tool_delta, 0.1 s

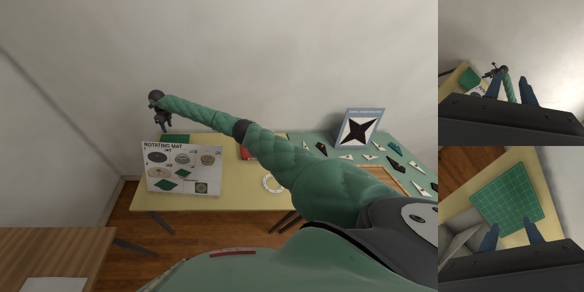R -324 620 703, 0 100 0, 29 0 96, 52. L -598 243 270, 26 9 96, 54 -84 -7, 36. Base. Head -14 48. Camera 814, 0 75 66, 100 -1 0

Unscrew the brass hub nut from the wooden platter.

R500500500 L474466535502492496500 B500500500
